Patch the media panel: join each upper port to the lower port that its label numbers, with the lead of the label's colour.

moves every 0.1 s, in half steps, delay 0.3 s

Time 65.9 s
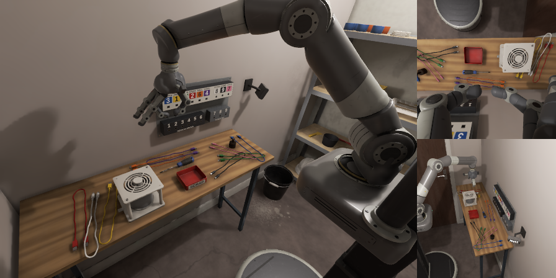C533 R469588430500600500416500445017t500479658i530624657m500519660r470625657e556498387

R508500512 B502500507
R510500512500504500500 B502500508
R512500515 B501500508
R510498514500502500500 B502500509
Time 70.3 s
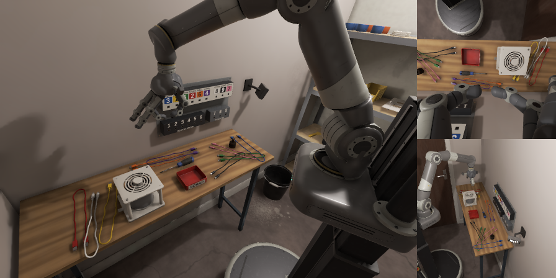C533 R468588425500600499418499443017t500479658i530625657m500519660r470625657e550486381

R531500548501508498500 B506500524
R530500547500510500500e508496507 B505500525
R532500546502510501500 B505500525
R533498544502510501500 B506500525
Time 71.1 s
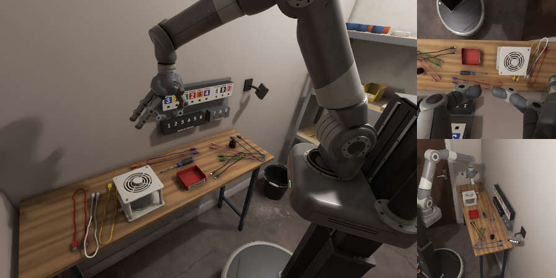C533 R468588424499600500418500443017t500479658i530625657m500519660r470625657e548484378

R531500548501510498500 B506500525
R531502550501510498500 B505500525
R531500548500510500500 B505500525
R534498547500510500500 B506500525
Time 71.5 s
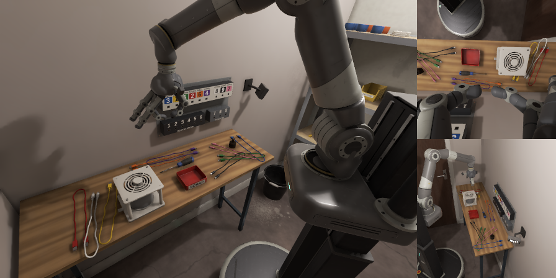C533 R468588425500600499418499443017t500479658i530625657m500519660r470625657e547483377

R531498548502510501500 B506500525
R530500547500510500500 B505500525
R532500546500510500500 B505500525
R533500549500510500500 B506500525
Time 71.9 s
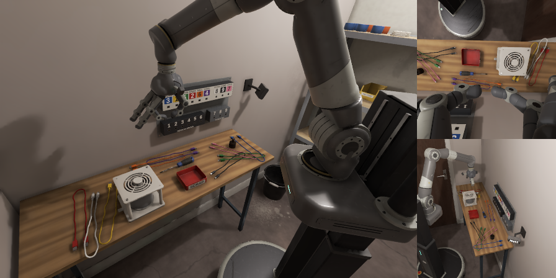C533 R468588425500600500418500443017t500479658i530625657m500519660r470625657e545482376

R530500547500510500500 B506500525
R529500549501510498500e502500507 B505500525
R531500548501510498500 B505500525
R532500546500510500500 B506500524
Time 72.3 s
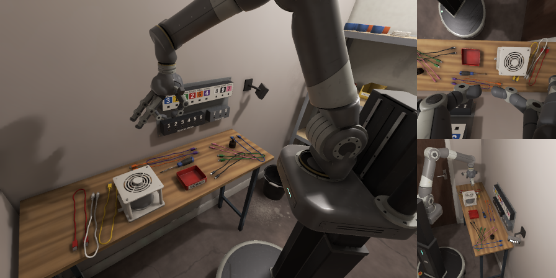C533 R468588425500600499418499443017t500479658i530625657m500519660r470625657e544481375

R531500548500510500500 B506500524
R530500547500510500500 B505500524
R532498546502510501500 B505500524
R532498546502510501500 B505500524
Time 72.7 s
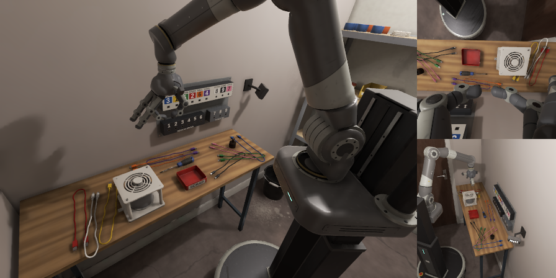C533 R468588425500600499418500443017t500479658i530625657m500519660r470625657e542481373

R530500545500510500500 B505500524
R528502545500508500500 B505500524
R530500547501508498500 B506500523
R528498545501510498500 B506500523
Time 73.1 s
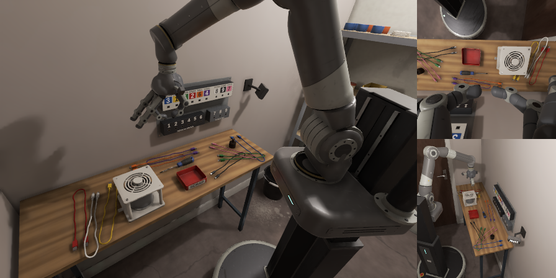C533 R468588425499600500418500443017t500479658i530625657m500519660r470625657e541480371

R528500545500510500500 B505500523
R529500543500508500500 B505500523
R531500543500510500500 B505500522
R529500543500510500500 B505500522
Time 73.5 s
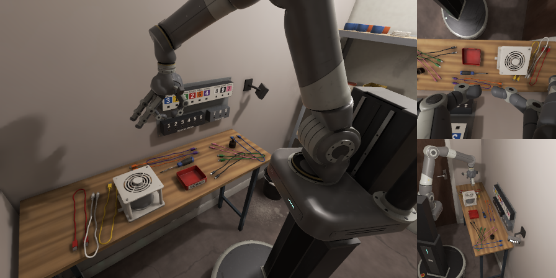C533 R468588425500600500418500443017t500479658i530625657m500519660r470625657e539480370

R526500544500508500500 B504500522
R527500542500508500500 B504500521
R527500542500510500500 B505500521
R527500542500508500500 B505500521
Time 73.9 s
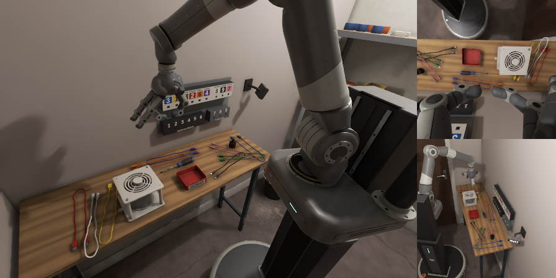C533 R468588426500600500418500443017t500479658i530625657m500519660r470625657e538479369

R524500539501508498500e498502506 B505500521
R526498539502508501500e498502506 B504500520
R525498537500508500500 B504500519
R526500539500508500500 B504500519
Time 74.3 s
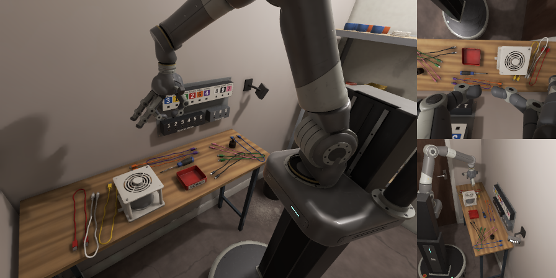C533 R468589426500600499418500443017t500479658i530625657m500519660r470625657e537479367

R524500539500508500500 B505500519
R524500534500508500500 B504500519
R524500534501508498500 B504500518
R525500537501508498500 B504500518
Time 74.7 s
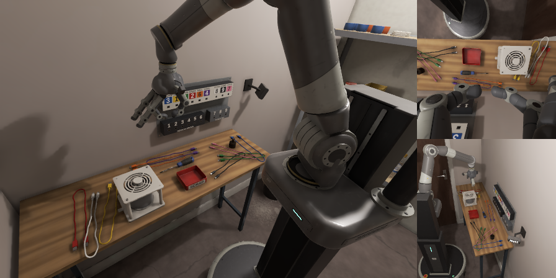C533 R468588427500600500418499443017t500479658i530625657m500519660r470625657e535479365

R523500536500508500500 B504500517
R522500534500506500500 B504500517
R522500532502506501500 B504500516
R522500532502508501500 B503500516
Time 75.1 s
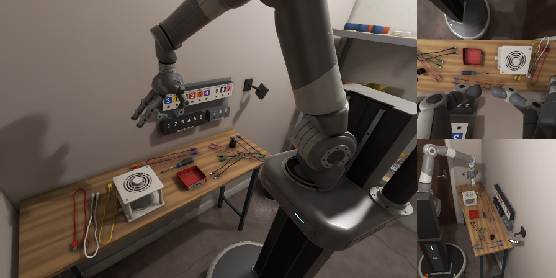C533 R468588427500600499417500444017t500479658i530625657m500519660r470625657e533480364

R521500531500506500500 B503500516
R521500531500506500500 B503500515
R519500528500506500500 B504500514
R517500528500506500500 B503500514
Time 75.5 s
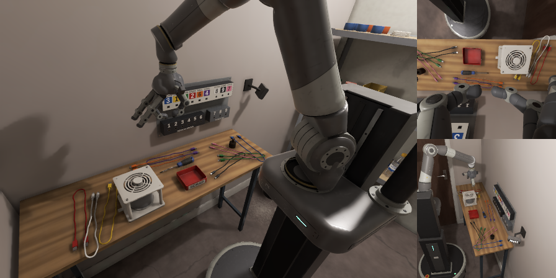C533 R469588427500600500417500444017t500479658i530625657m500519660r470625657e532479363

R517500528500506500500 B503500514
R518500526500506500500 B503500513
R518500526500506500500 B503500512
R514500525500506500500 B503500512
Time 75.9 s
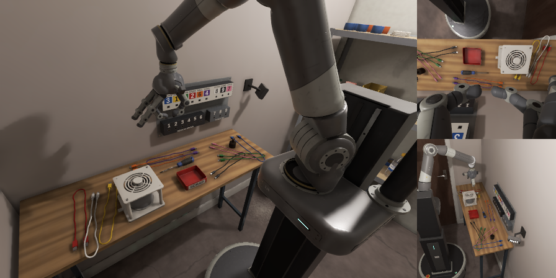C533 R469588427500600500417500444017t500479658i530625657m500519660r470625657e531480362

R515500523500504500500 B502500512
R515500523500504500500 B502500511
R516498521500504500500 B502500510
R514498520501504498500 B503500510
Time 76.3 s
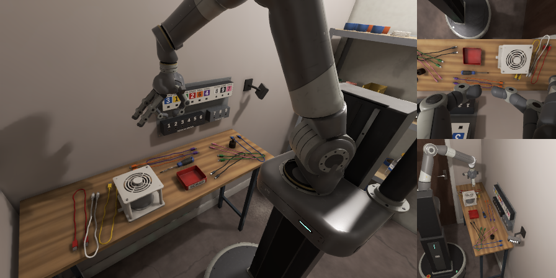C533 R469588428500600500417499444017t500479658i530625657m500519660r470625657e530480361

R512500519501504498500 B502500509
R512502519500504500500 B502500509
R512500519500504500500e496502500 B502500508
R511498517500504500500 B502500508
